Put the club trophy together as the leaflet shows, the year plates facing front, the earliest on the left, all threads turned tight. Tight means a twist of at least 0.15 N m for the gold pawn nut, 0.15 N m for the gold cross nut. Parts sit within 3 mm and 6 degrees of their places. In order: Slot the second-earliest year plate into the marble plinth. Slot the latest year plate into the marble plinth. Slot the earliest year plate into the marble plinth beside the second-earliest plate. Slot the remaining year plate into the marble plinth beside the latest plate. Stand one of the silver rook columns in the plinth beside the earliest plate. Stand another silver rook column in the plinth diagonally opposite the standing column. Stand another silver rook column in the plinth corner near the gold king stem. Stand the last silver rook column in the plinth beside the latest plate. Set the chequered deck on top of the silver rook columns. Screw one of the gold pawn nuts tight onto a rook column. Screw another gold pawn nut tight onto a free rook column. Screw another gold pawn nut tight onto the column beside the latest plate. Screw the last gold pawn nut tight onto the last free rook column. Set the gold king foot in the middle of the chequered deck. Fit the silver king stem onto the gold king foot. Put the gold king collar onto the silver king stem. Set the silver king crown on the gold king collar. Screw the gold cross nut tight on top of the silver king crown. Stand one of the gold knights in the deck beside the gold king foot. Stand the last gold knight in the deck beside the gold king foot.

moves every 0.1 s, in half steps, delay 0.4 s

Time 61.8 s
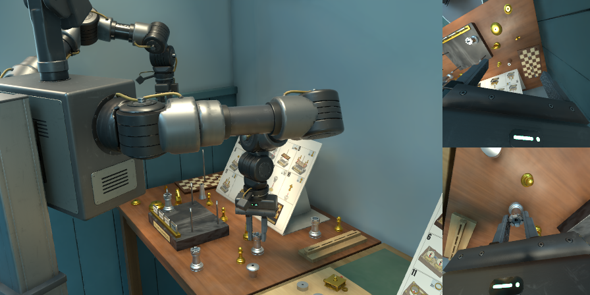C517 R521658537500600500403500524027e553560495 L450594644500600500508500600110e391510626

R500480500
R496460502500496500500
R492436506500492500500
R483422517500490500500
R467416533500488500500
R452422548500486500500e469430561
R443434559500486500500e455420576
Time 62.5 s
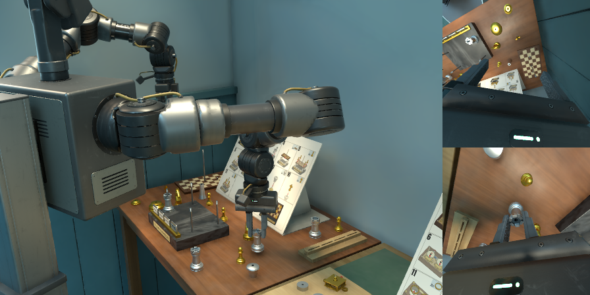C517 R520654538500600500403500523026e554557495 L450594644500600500508500600110e391510626

R435446565498488500500
R435452567500488500500
R435460565500488500500
R435466565500488500500
R446482554500490500500
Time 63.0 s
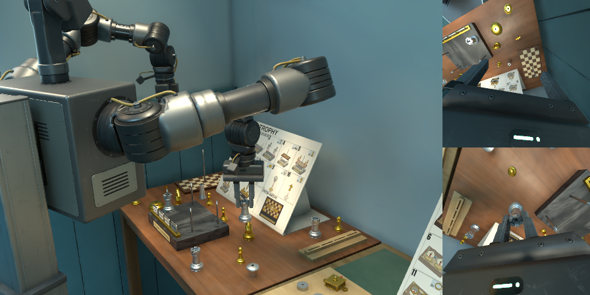C517 R510633549500600500401500511026e545537510 L450594644500600500508500600110e391510625

R464500538502490500500
R483510517502492502500e485500519
Re494500506
R500502500500498500500
R500500498
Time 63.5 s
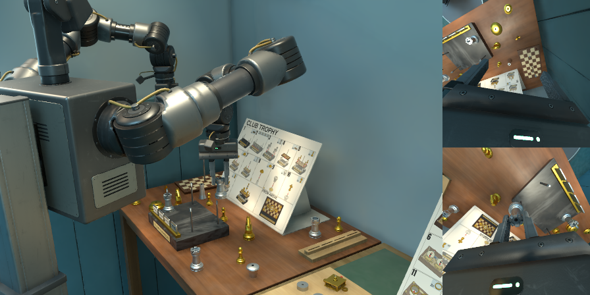C517 R495625564500600500400500502026e535533525 L450593644500600500508500600110e391510625

hold
hold
hold
hold
hold
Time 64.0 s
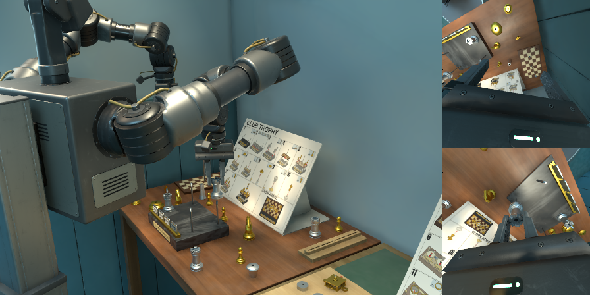C517 R493626566500600500400500498026e533532528 L450594644500600500508500600110e391510625

hold
hold
hold
hold
R500502500
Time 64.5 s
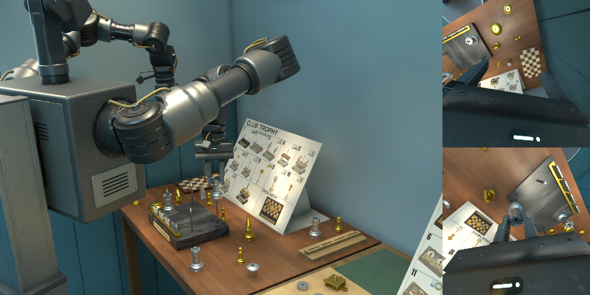C517 R493626566500600500400500498026e533532528 L450594644500600500508500600110e391510625

R498506500
R498510502
R498510502
R500510502
R500510500
R500510500
R500510500
R500508500
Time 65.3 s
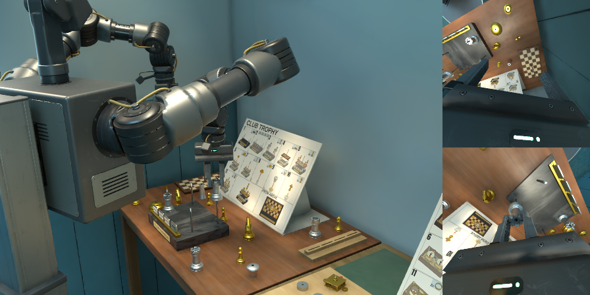C517 R492628566500600500400500498026e533534528 L450594644500600500508500600110e391510625

hold
hold
hold
R500514498
R500532500
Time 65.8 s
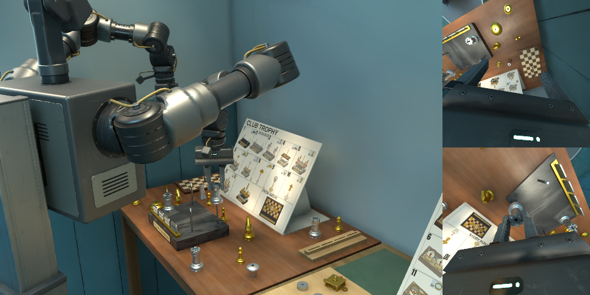C517 R492631567500600500400500498026e533536529 L450594644500600500508500600110e391510625

R500550500
R500558500
R498558498
R498552498
R500538500
R498522500
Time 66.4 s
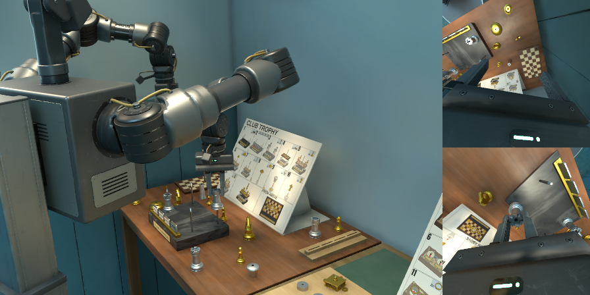C517 R493637567500600500400500498026e533541531 L450593644500600500508500600110e391510625

R498508500
hold
hold
hold
R500500500500500500514
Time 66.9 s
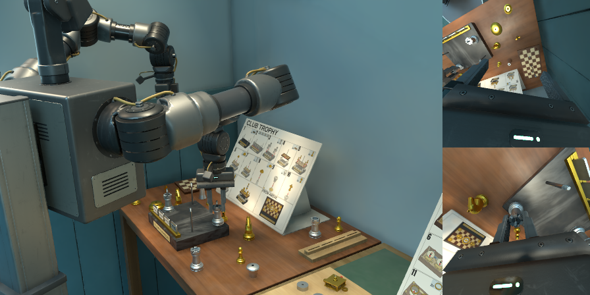C517 R492649567500600500400500498026e533551533 L450594644500600500508500600110e391510625

hold
hold
hold
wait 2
R500492498
R500476498
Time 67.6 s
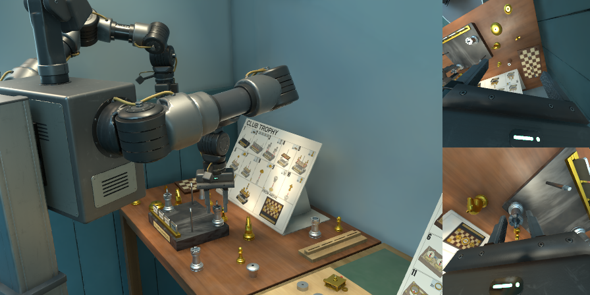C517 R492649567500600500400500498040e533551533 L450594644500600500508500600110e391510625

R506450500e502458490
R518424499e509436476
R542424494500500500503
R576448491
R602478487
R610504487
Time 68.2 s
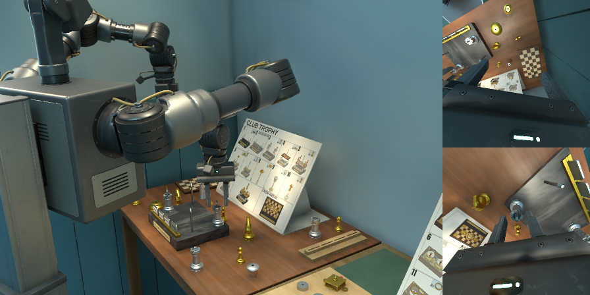C517 R493642567500600500400500498040e534547531 L450594644500600500508500600110e391510625

R612516487e534508444
R610520489e528512453
R610518489500500500503e524512457
R612520487e522514459
R610520487e517516469
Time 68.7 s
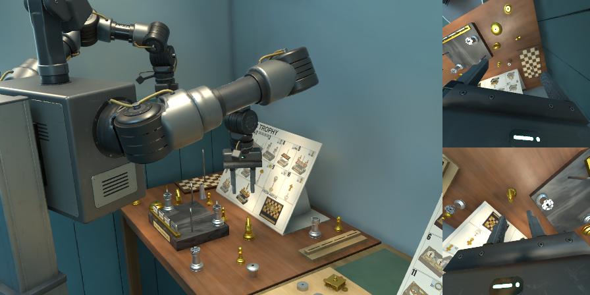C517 R516634564500600500400500498043e542539517 L450594644500600500508500600110e391510625

R610520487e511514479
R606524487e507514488
R604528489e506526496
R580532492e506534498
R552534494
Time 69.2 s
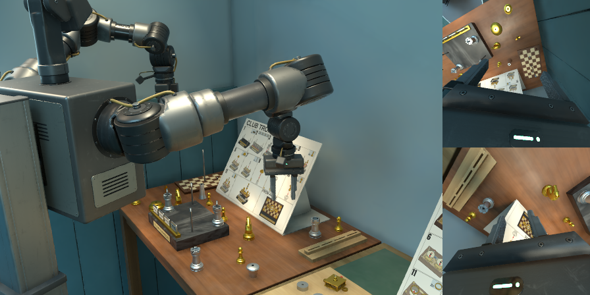C517 R545639561499600500400499498046e548542506 L450593644500600500508500600110e391510625

R522524499
R506512500
hold
hold
hold
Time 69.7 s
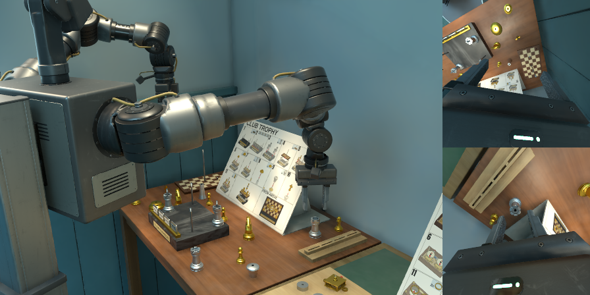C517 R565647558499600500400499498046e550549505 L450594644500600500508500600110e391510625

hold
hold
hold
R498510500
R498524500500502500500
R500538500
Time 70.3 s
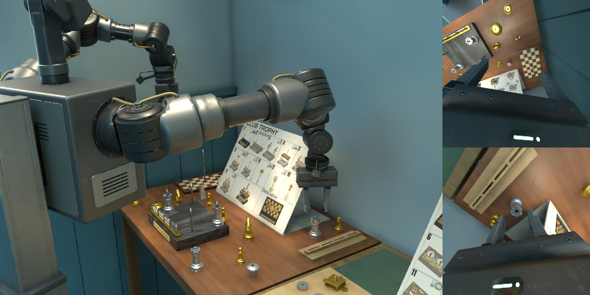C517 R566648558500600500400500498046e550550505 L450594644500600500508500600110e391510625

R500544502
R500540502
R498524500
R498510498
R500502500
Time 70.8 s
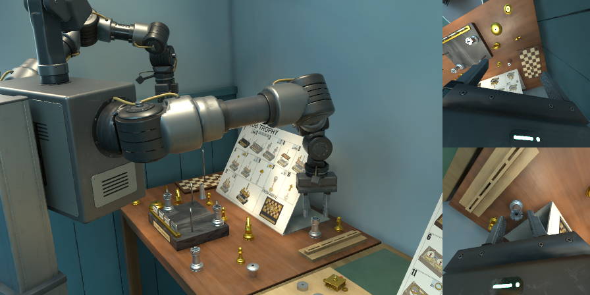C517 R566653558500600500400500499046e550553506 L450594644500600500508500600110e391510625

hold
R500500500500500500460
R500500500500500500460
R500500500500500500460
R500500500500500500465
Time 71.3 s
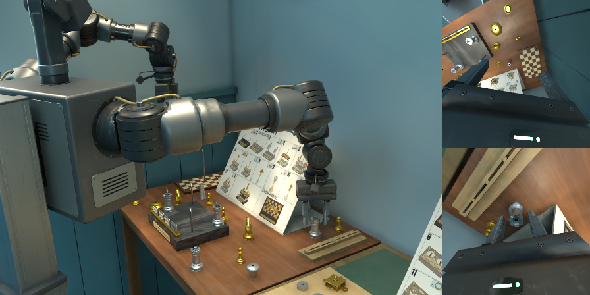C517 R565658558500600500400500499046e549557507 L450593644500600500508500600110e391510625

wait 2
R500496498
R500484498
R498466500
R484442497
R466422492e505442476
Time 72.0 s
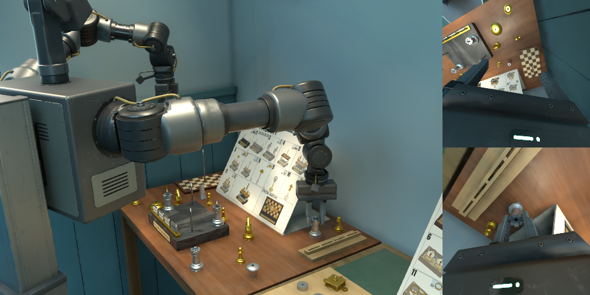C517 R566658558500600500400500499026e549557508 L450594644500600500508500600110e391510625

R437426485
R411444482
R393460489
R390468503
R391474523e482478539
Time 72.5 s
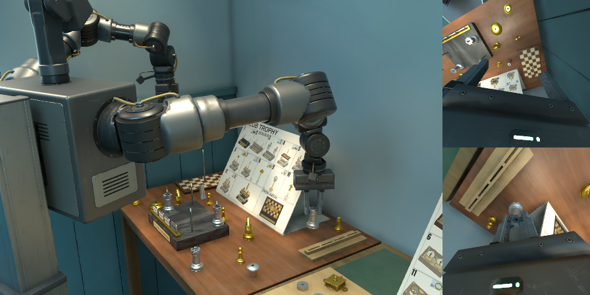C517 R562647558500600500400500499026e550550504 L450594644500600500508500600110e391510625

R396474541
R398474555
R403476562500500500500
R409476566e450482582
R411476568
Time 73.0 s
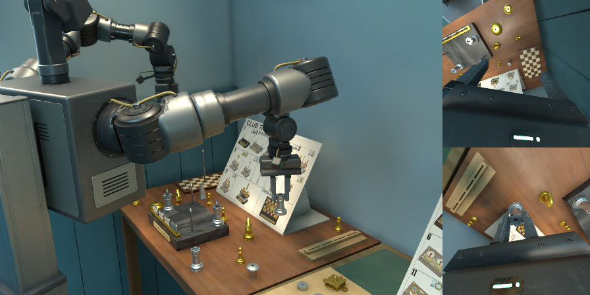C517 R537636557500600500400500499026e549542503 L450593644500600500508500600110e391510625

R409476570
R409476570
R411476568e427476571
R411474568e415464570
R411474568e413470564
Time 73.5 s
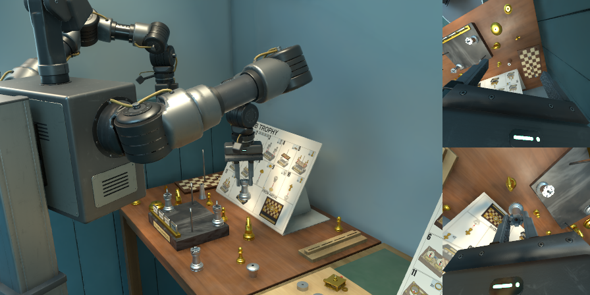C517 R512630573500600500400500499026e538537523 L450593644500600500508500600110e391510625

R411478568e415488560
R413490568e413502558
R421502562
R444518543
R471526523
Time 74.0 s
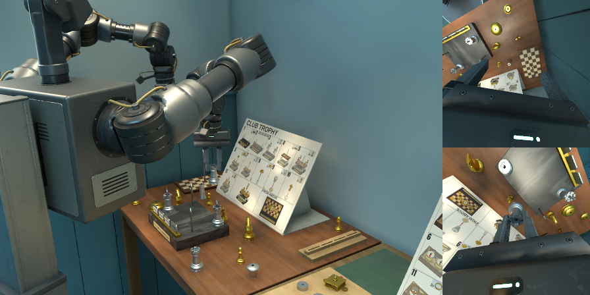C517 R488623592500600500400500499026e518532543 L450594644500600500508500600110e391510625

R492520506
hold
hold
hold
hold
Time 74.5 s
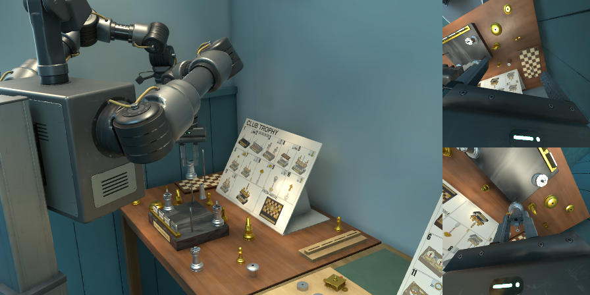C517 R471625605500600500400500499026e500535554 L450594644500600500508500600110e391510625

R500500500
hold
hold
hold
hold
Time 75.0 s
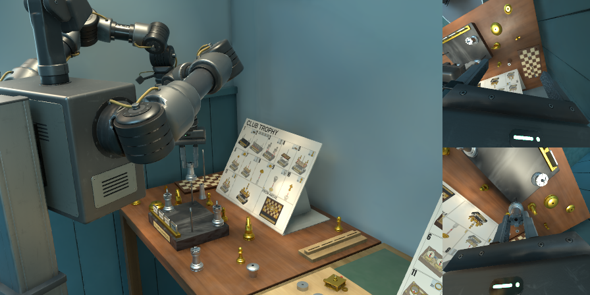C517 R471626605500600500400500499026e500536555 L450594644500600500508500600110e391510625

hold
R500502500
R498506500
R498508498
R498510498
R500510500
R500512500
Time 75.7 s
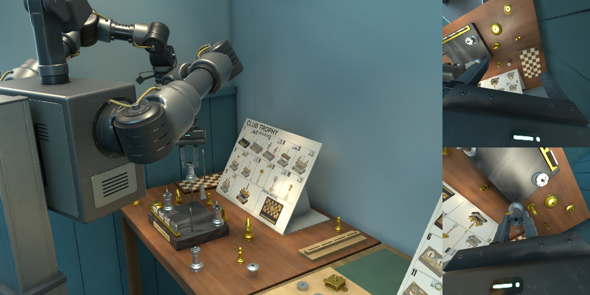C517 R471626605500600500400500499026e500536555 L450594644500600500508500600110e391510625

R500510500
R498510498
R498508500
R500504500
hold
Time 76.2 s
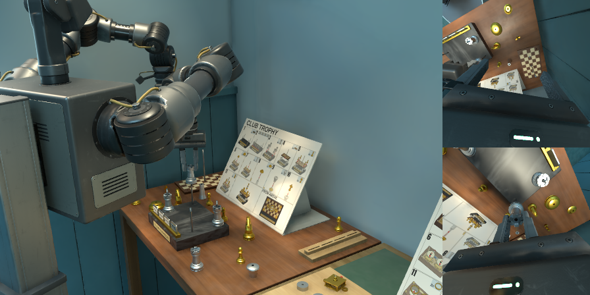C517 R471629605500600500400500499026e500538555 L450594644500600500508500600110e391510625

hold
hold
R500514498
R500530498
R500548500
R500558500
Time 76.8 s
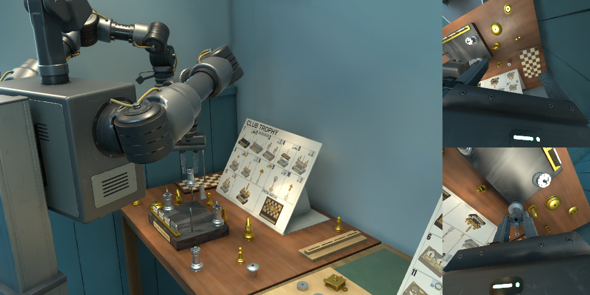C517 R471631605500600500400500499026e500539556 L450594644500600500508500600110e391510625

R500560500e494538508
R500554500e494530506
R500538500
R500522500
hold
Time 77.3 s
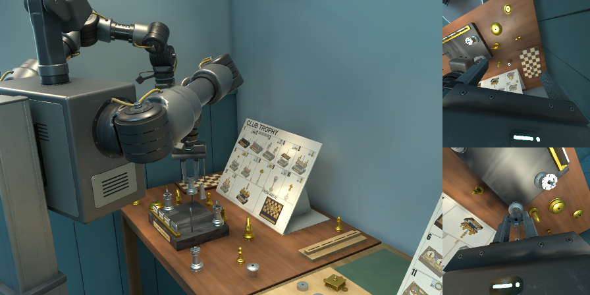C517 R471640605500600500400500499026e500546557 L450594644500600500508500600110e391510625

hold
hold
R498502500500500500514
hold
hold
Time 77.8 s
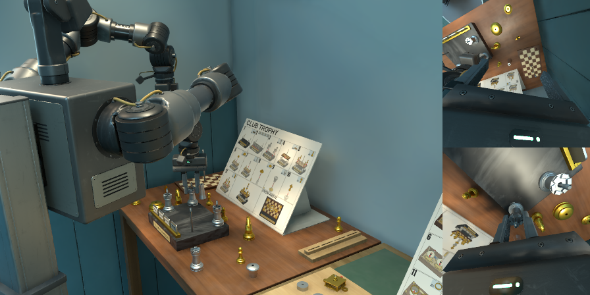C517 R471649605500600500400500499026e499551558 L450593644500600500508500600110e391510625

R500500500
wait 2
R500492498
R500480500
R500460500
R500434500
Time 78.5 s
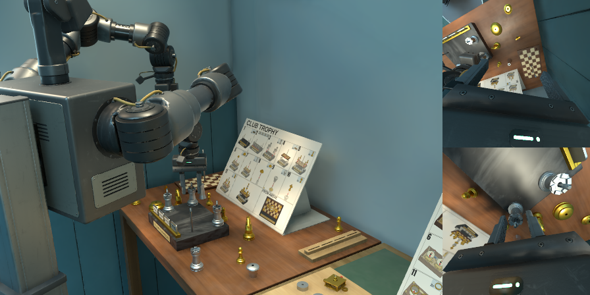C517 R471649605500600500400500499040e499552558 L450594644500600500508500600110e391510625

R500416500
R500412498
R500424498
R500448500
R500472500e494474496
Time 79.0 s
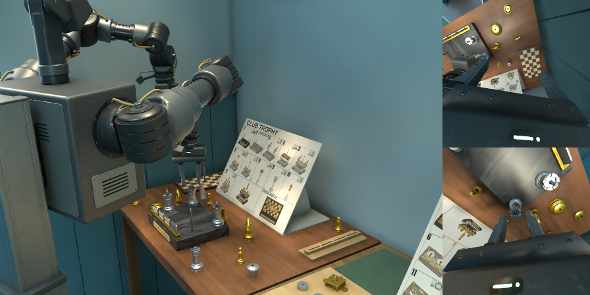C517 R471639605500600500400500499040e500546557 L450594644500600500508500600110e391510625

R500488500
hold
R500500500
hold
B500500496
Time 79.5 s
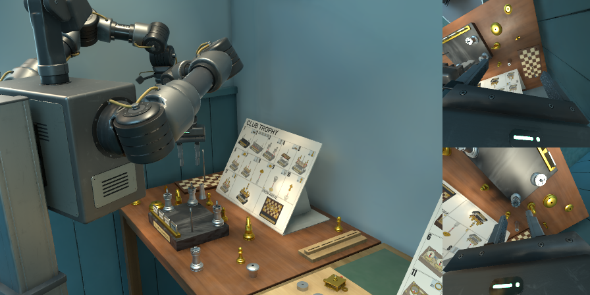C517 R471624605500600500400500499040e500535554 L450593644500600500508500600110e391510625

B499500484
B498500468
R506500496 L506498496 B498500452
B497500441
L506500496 B497500434
B497500433
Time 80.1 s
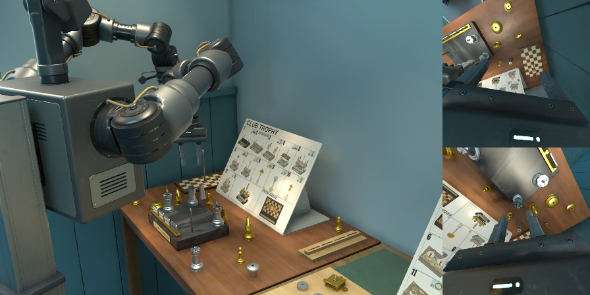C517 R473624603500600500400500502040e500534552 L454594643500600500512500599110e393510625

B498500435
R498498500 B498500441
B498500451
B499500465
R498500502 B500500482
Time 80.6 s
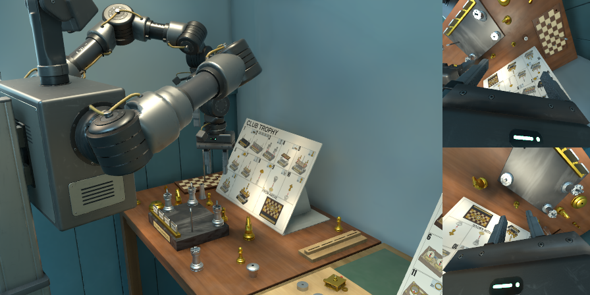C517 R496624581500600500403500525040e509534527 L486594624500600500534500594110e421510622

R496500504 L496500504
R494500506 L494500506
hold
hold
hold
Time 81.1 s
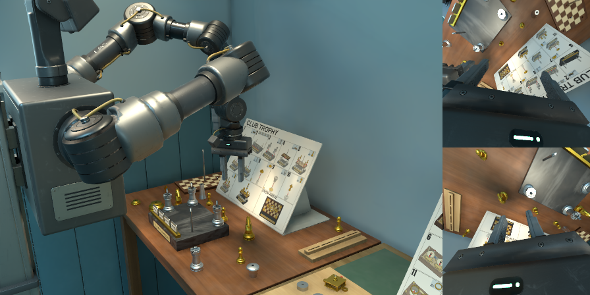C517 R505624566500600500407500538040e512534509 L502593610500600500547500589110e440510616

R495504486500498500500
R485512475500494500503
R472524455500488500500
R463532436500484500500
R458538422500482500500
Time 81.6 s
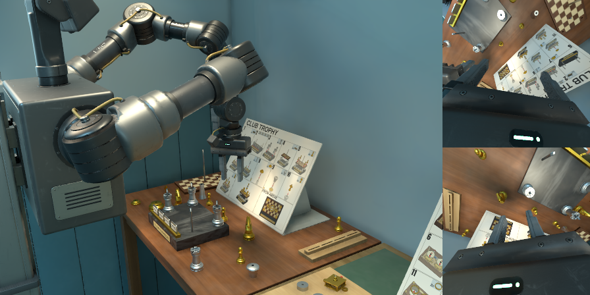C517 R505624567500600500407500538040e512534509 L501593611500600500546500589110e439510616

R456540416500480502500e530514465
R456538418500480502500
R454540416500480500503
R454540418498480500500
R454540418498480500504
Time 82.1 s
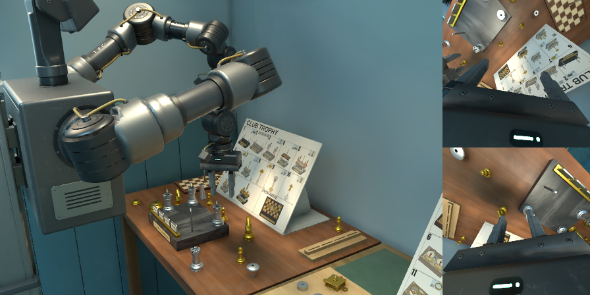C517 R496632552500600500403500526043e519537502 L501594611500600500546500589110e439510616

R456538422500480500500
R461536428500482500500
R472526445498488502500
R480516465498492502500
R491508482
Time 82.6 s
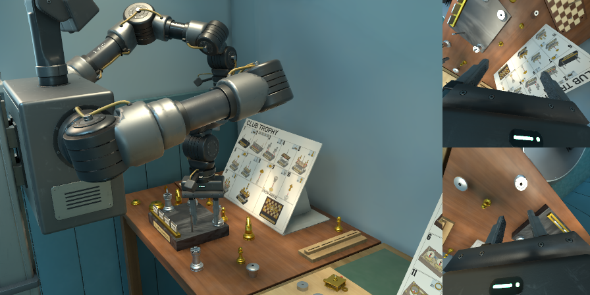C517 R484642530500600500400500507047e525543496 L501594611500600500546500589110e439510616

hold
hold
hold
hold
hold
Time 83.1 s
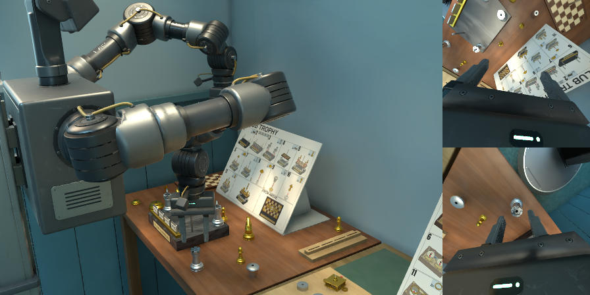C517 R479647519500600500400500499047e526549495 L501594611500600500546500589110e439510616

hold
R498512502e494504508
R498524504500500498500
R498538502
R498546502
R500540500 L500500500
R500526500
R500510500
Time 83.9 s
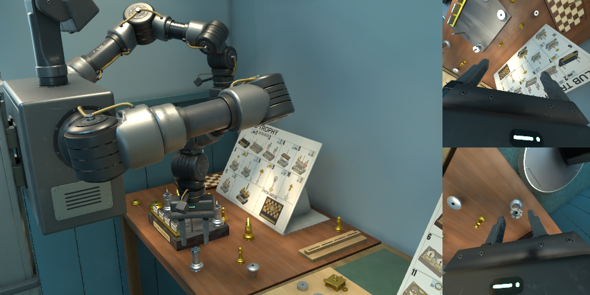C517 R479651520500600500400500499047e525550496 L501593611500600500546500589110e439510616

hold
hold
R500500500500500500460
R500500500500500500460
R500500500500500500460
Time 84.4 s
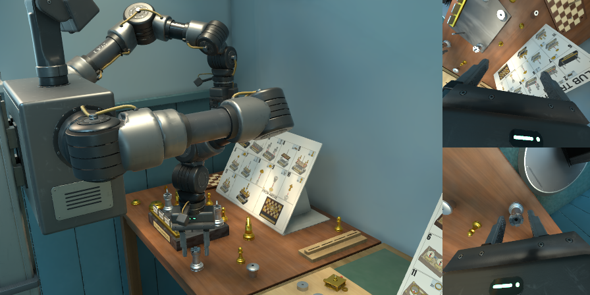C517 R478658520500600500400500499047e525558497 L501593611500600500546500589110e439510616

R498500500500500500460
R500500500500500500472
hold
R500498500
R500484500
R498466502
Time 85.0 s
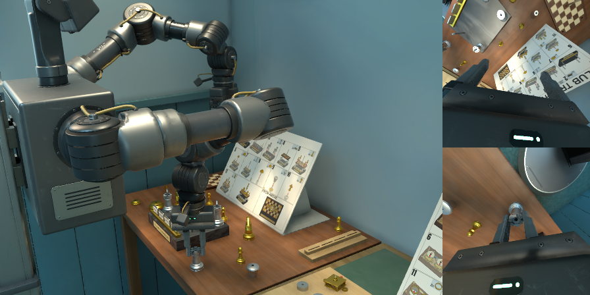C517 R478658520500600500400500499026e525558497 L501594611500600500546500589110e439510616

R498438510
R495416522
R492408546
R489414569e469420523
R488426587e461434532
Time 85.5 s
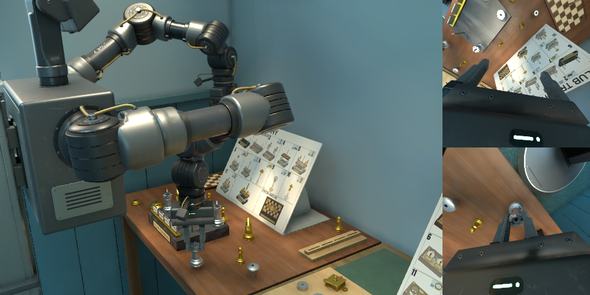C517 R478653521500600500400500499026e525555497 L501594611500600500546500589110e439510616

R484438597e456454540
R484450599e452466544
R486460597e452474544
R489482573e464490536
R494504542
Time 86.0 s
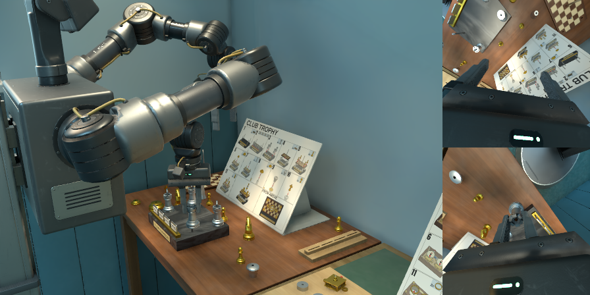C517 R476632537500600500400500499026e519536501 L501594611500600500546500589110e439510616

R499510518
hold
hold
hold
hold
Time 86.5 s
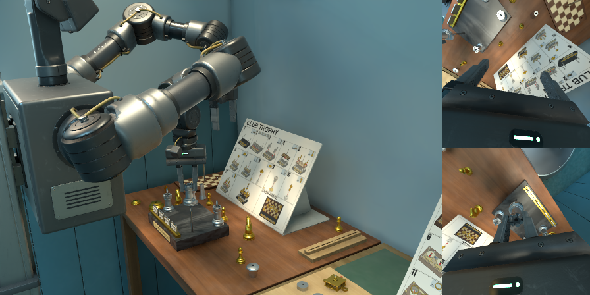C517 R473626556500600500400500499026e508531512 L501593611500600500546500589110e439510616

hold
hold
hold
hold
hold
R500502500
